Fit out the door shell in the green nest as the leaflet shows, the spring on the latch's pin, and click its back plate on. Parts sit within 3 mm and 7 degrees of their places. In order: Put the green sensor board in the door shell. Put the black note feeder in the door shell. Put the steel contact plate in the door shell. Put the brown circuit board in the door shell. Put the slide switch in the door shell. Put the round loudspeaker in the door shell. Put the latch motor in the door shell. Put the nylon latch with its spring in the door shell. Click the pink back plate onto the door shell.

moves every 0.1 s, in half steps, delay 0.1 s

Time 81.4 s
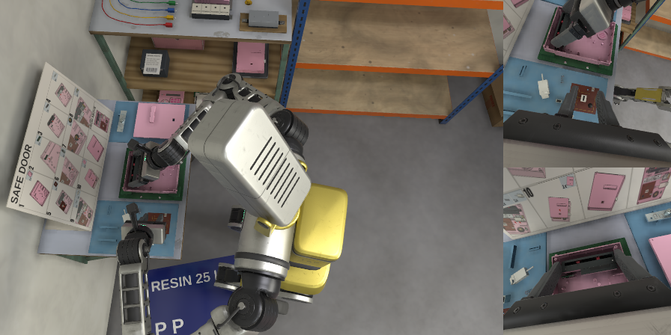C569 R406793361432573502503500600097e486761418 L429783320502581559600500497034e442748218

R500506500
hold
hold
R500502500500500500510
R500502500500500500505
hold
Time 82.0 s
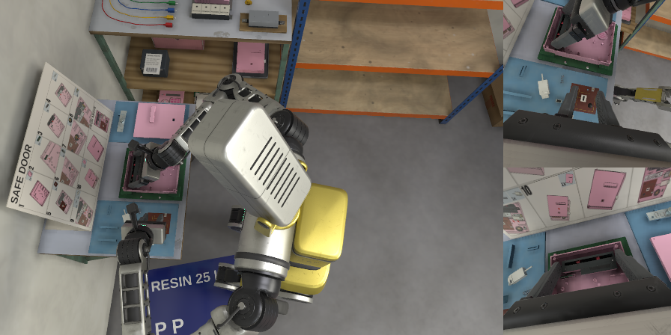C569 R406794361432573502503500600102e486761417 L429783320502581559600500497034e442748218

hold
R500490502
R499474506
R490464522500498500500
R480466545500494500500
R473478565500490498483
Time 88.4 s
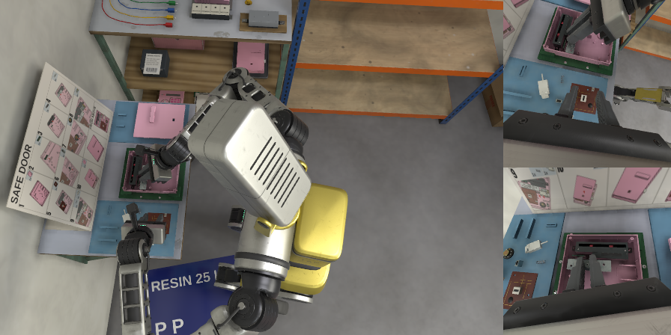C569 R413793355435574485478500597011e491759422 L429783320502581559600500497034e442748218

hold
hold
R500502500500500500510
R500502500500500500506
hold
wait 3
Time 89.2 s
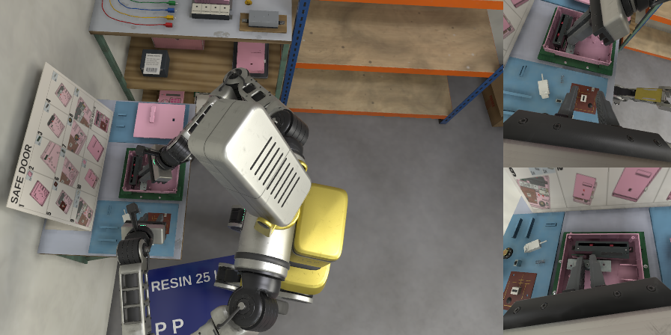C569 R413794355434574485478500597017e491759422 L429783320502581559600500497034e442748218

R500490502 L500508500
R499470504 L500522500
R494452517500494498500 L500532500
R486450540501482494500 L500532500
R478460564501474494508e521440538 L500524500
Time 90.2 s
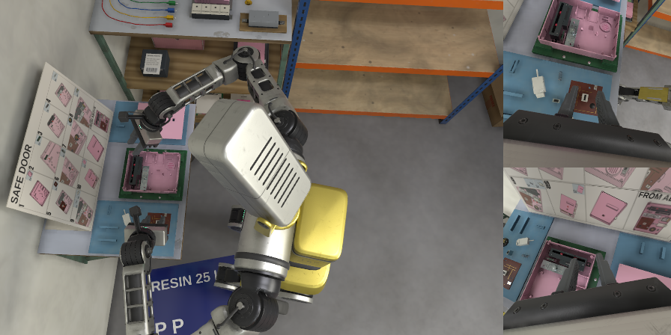C569 R405783380447579469450500587041e497743432 L429790320502581559600500497034e443752218

R480500561503480497500
R483502549502490499500
R490502532502496500500
R495500513
hold
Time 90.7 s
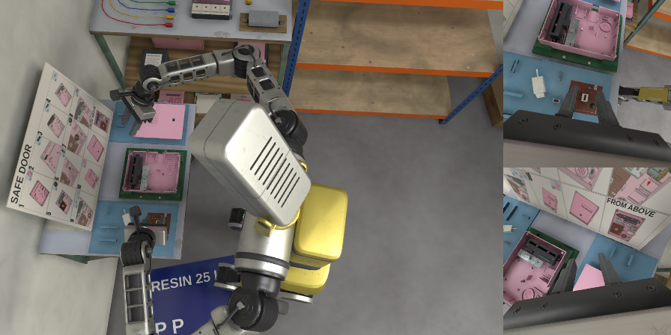C569 R400783394453581465440500580041e496742432 L429790320502581559600500497034e443752218

hold
hold
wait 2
R502502499
hold
hold
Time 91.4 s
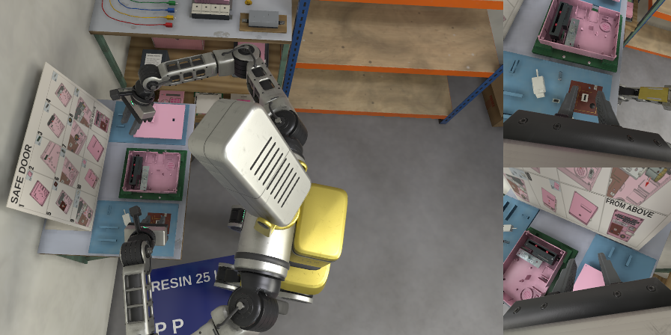C569 R401783393453581465440500580041e496742432 L429790320502581559600500497034e443752218

hold
L500518500500498500492
L502532500
L502534500
L500526500
L500516500
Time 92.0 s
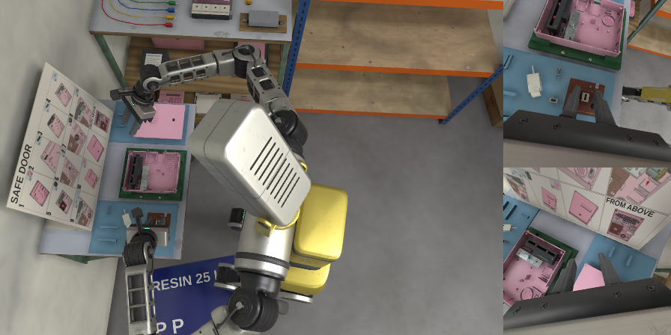C569 R401783393453581465440500580041e496742432 L429796320502581559600500498026e445754218

hold
hold
L500500500500500500474
hold
hold
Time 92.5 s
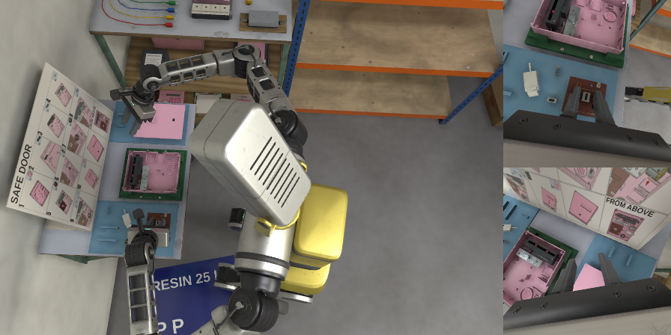C569 R401783393453581465440500580041e496742432 L429797320502581559600500498012e445755218

hold
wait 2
L500480502
L500462506e486480505
L500454525
L499456545
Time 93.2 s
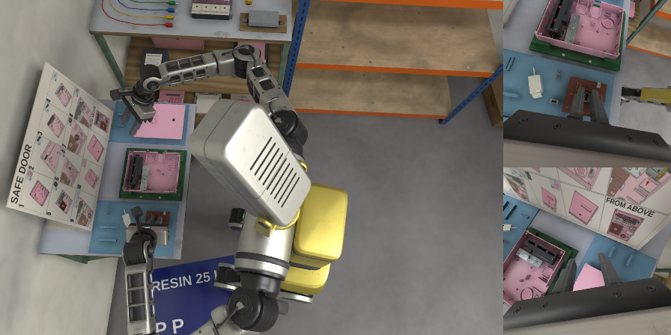C569 R401783393453581465440500580041e496742432 L429792321501581559600500498012e444753218

L497468569
L495482585
L496494590
L497500586
L497508576
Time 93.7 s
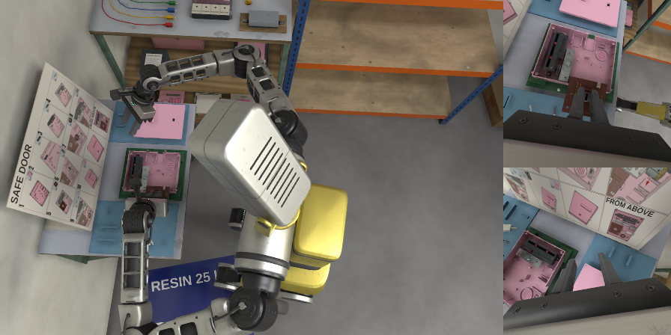C569 R401783393453581465440500580041e496742432 L428787344502581558600499497012e434752241

L496512563
L497518545
L499520527
L501514513
hold
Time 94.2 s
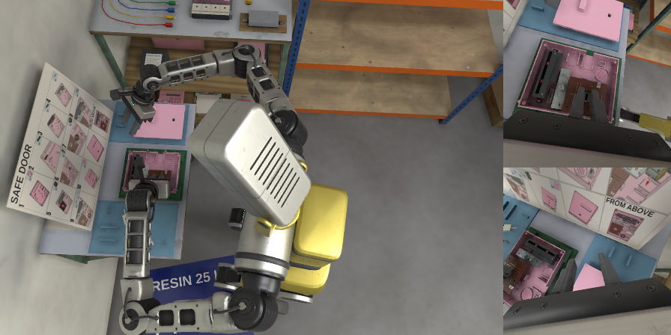C569 R401783393453581465440500580041e496742432 L428791355502581559600500497012e434755251

hold
L499500498500502500500
hold
L500500500
hold
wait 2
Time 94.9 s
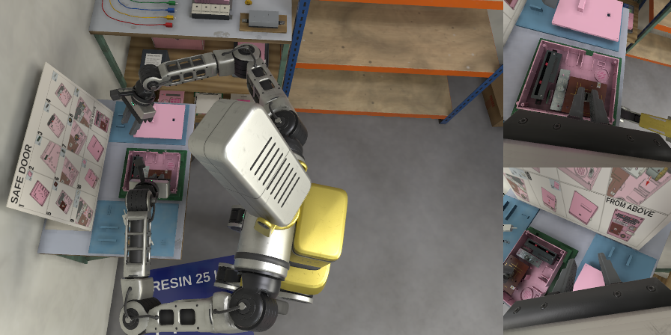C569 R401783393453581465440500580041e496742432 L428791354502581559600500497012e434755251

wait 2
L502502500500498500500
hold
L502506500
L500510500
L500514500
L500514500
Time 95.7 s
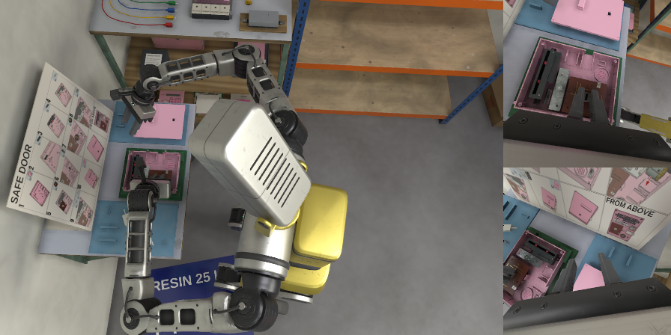C569 R401783393453581465440500580041e496742432 L428792355502581559600500497012e434756251

hold
hold
hold
L500500500500500500510
L500500500500500500507
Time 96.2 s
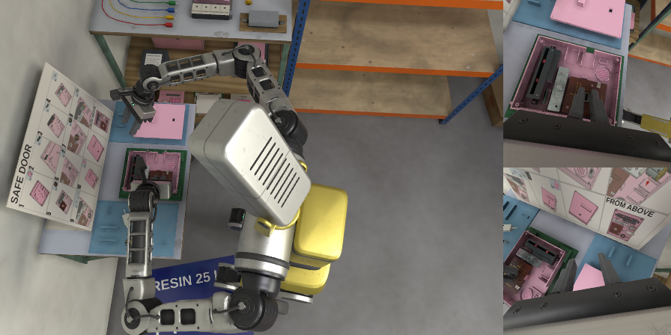C569 R401783393453581465440500580041e496742432 L428794355502581559600500498017e434756251

hold
hold
L499492498
L498474493
L492464475
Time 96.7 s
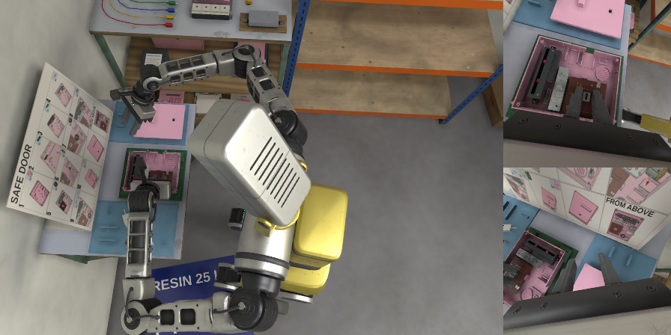C569 R401783393453581465440500580041e496742432 L428791354502581559600500498019e434755250

L484468450
L476480430502500500505
L472490416
L471496410502500499505
L471500410502500499500
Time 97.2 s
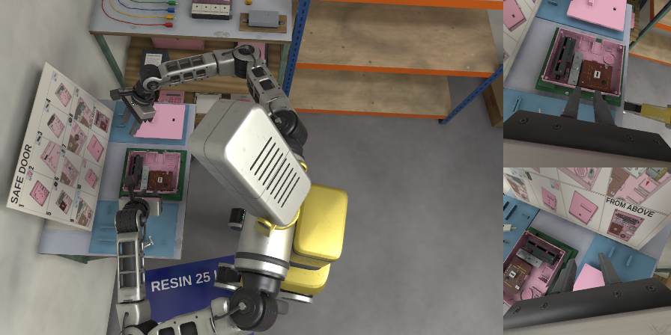C569 R401783393453581465440500580041e496742432 L422786338501580560600500498029e435752237

L474502417502502499505
L474504430502502500500
L481508444502500500500
L486514459
L492512475
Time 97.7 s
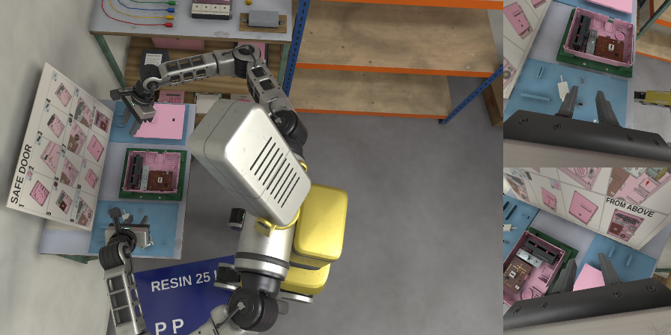C569 R401783393453581465440500580041e496742432 L416788318501579562600500497034e443751218

L497508489
hold
hold
hold
L498516500500502500492
L496532499
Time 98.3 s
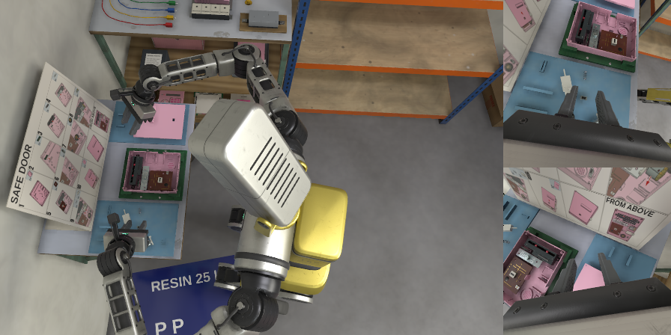C569 R401783393453581465440500580041e496742432 L415789316502579562600500497033e444751217

L498536500
L498526500
L500514500
hold
hold
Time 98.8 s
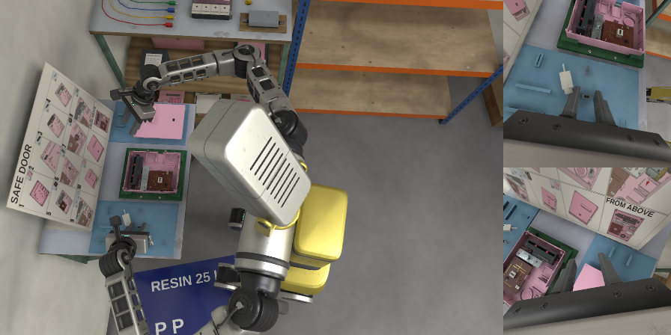C569 R401783393453581465440500580041e496742432 L415796316502579562600500497026e445753217

L500500500500500500474
hold
hold
hold
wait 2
L500480502
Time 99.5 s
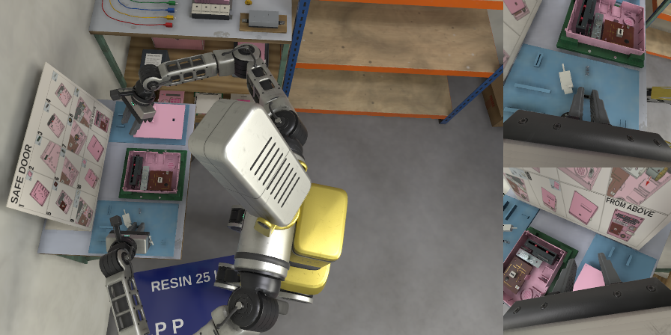C569 R401783393453581465440500580041e496742432 L415796316502579562600500497013e445753217

L502458509
L509448531e479478519
L519454556
L527470579
L532488593
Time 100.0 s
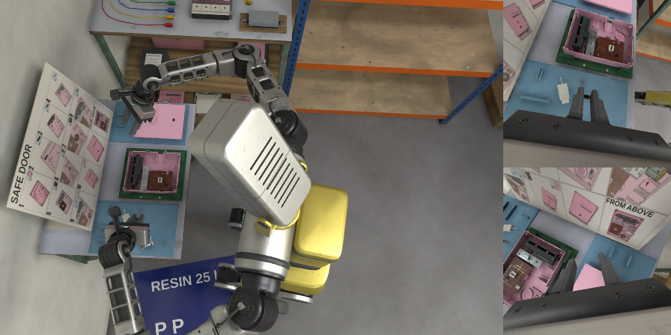C569 R401783393453581465440500580041e496742432 L417785325502579562600500497013e439750225

L533498599
L532500601
L533500599
L533498599
L533500597
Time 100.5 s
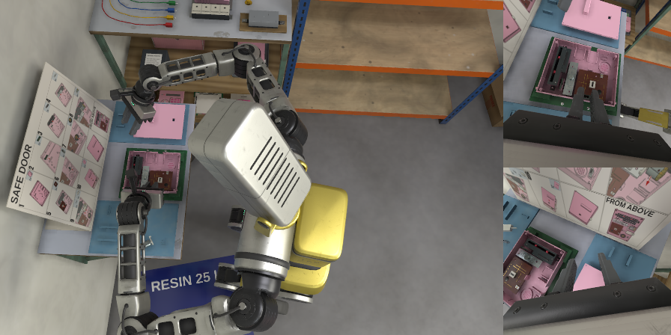C569 R401783393453581465440500580041e496742432 L426785351502579561600500496013e433752249

L530504592
L527510581
L522518567
L515526545
L508530525
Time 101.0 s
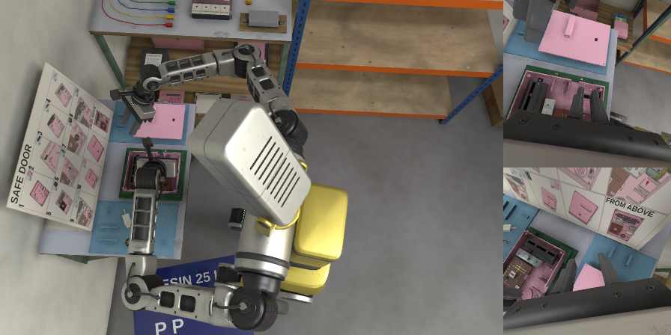C569 R401783393453581465440500580041e496742432 L434788373502579561600500496013e435754268

L502520509500498500500
hold
hold
hold
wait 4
L500500498500500502500
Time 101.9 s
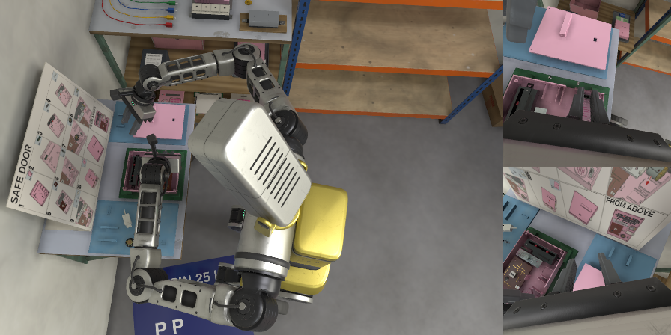C569 R401783393453581465440500580041e496742432 L434791375502579561600500497013e435755269

L500500498497500503500
L502504500
L501508502
L500510500
L500508500
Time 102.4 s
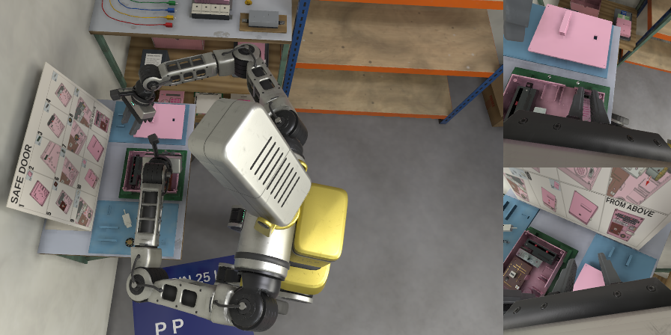C569 R401783393453581465440500580041e496742432 L434793375501580560600501497013e436755270

hold
L500502500
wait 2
L500500500500500500510
L500500500500500500504
L499490498
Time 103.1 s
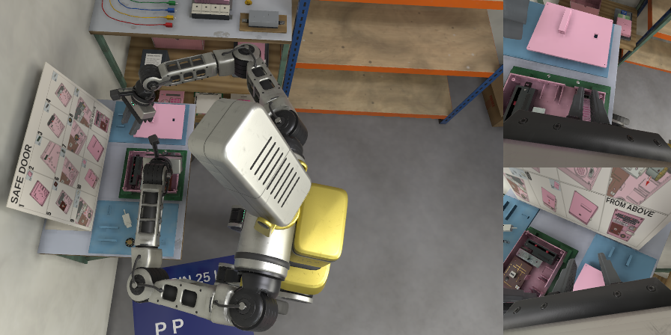C569 R401783393453581465440500580041e496742432 L434793375501580560600501497022e436755270

L496474491
L490466473
L482470448
L473482427500500500503
L466492413
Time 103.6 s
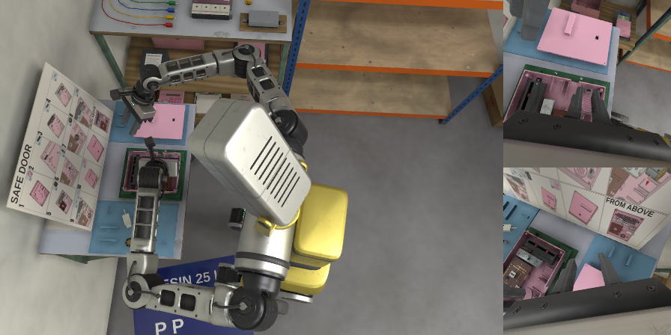C569 R401783393453581465440500580041e496742432 L431787367500580560600502497018e433753260

L466500407500500498503
L466500405
L466500405500500498503
L466500407
L466500407500502500503
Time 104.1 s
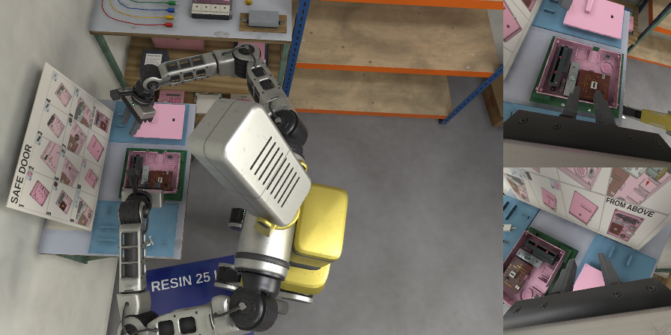C569 R401783393453581465440500580041e496742432 L422786342501579561600501498026e435752235

L466500407
L466502407500500498503
L467502409
L470504416500500498503
L473506427
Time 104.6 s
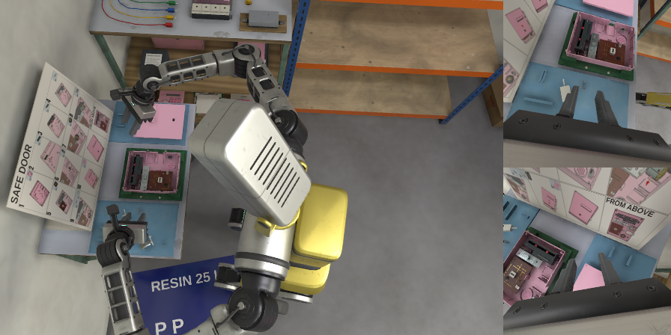C569 R401783393453581465440500580041e496742432 L413786317501579562600500497035e443749216

L479510443
L486516459
L492516475
L494508490
hold
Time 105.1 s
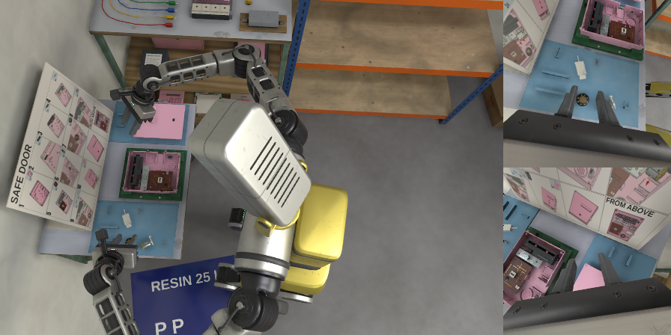C569 R401783393453581465440500580041e496742432 L409789305502579562600500497035e447749211

hold
hold
L500500500500488500500
L498500500500478500500
L496500499500474500500
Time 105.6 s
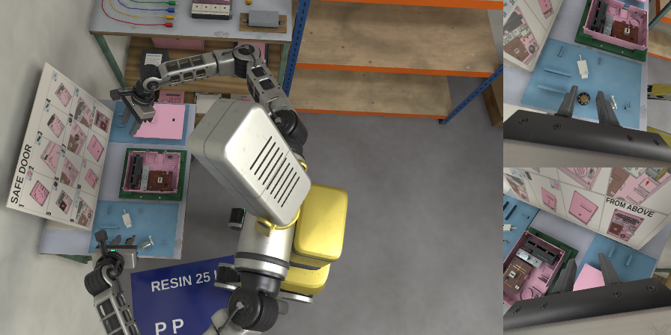C569 R401783393453581465440500580041e496742432 L408789305497579562600500505035e448748210

L496500499500474500500
L498500500500474500500
L500500500500478500500
L500500500500488500500e501496496
L500500500500496500500
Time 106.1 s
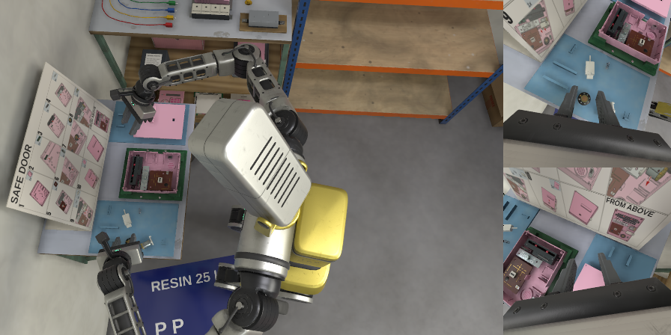C569 R401783393453581465440500580041e496742432 L408789305485579560597500524035e449748208

hold
hold
L500518500500504500492
L502534500500506500500
L502534500500506500500
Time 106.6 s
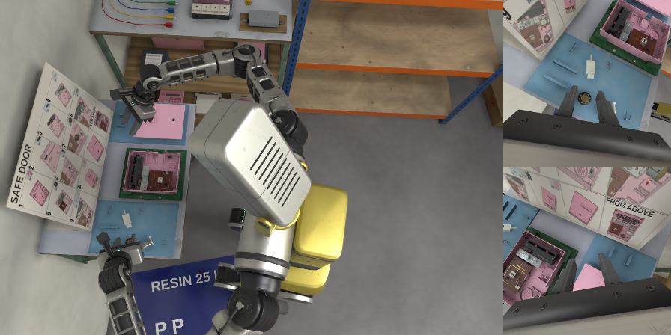C569 R401783393453581465440500580041e496742432 L408793305486579560597500523027e450749208

L500526498
L500514500
hold
L500500500
L500500500500500500473
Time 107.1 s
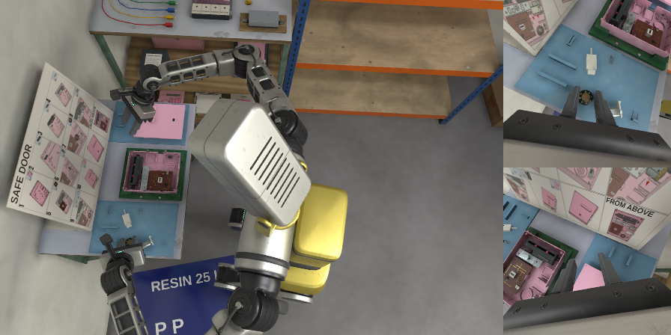C569 R401783393453581465440500580041e496742432 L408796305487579560598500522027e450750209

hold
L500500500
hold
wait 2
L501480502
L504462507
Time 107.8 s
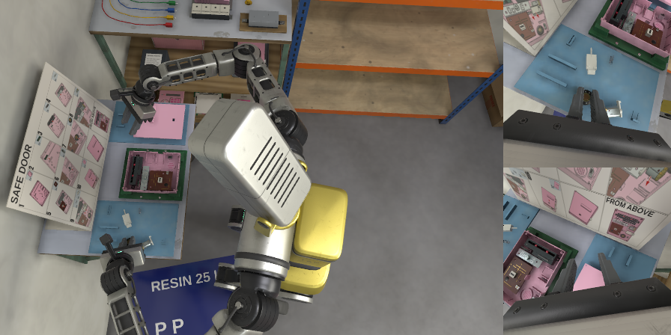C569 R401783393453581465440500580041e496742432 L408795305487579560598500522014e450750209

L510450525500504500500
L521454549500506500500
L529468571500508500500
L536486585500510500500
L539496592500510500500e460508570
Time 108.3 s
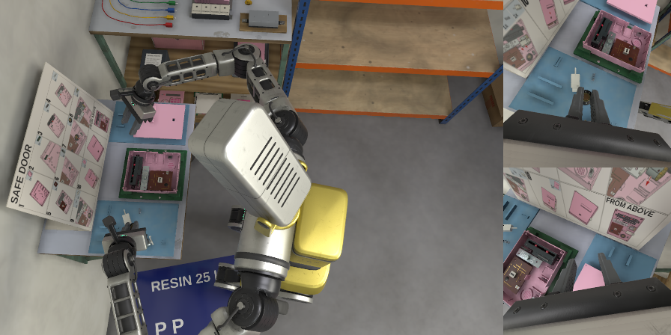C569 R401783393453581465440500580041e496742432 L414786319490579561599500516014e443750218

L539500592500510500500
L539500592500510500500
L541500593500510500500
L541498593500510500500
L539500592502510500500
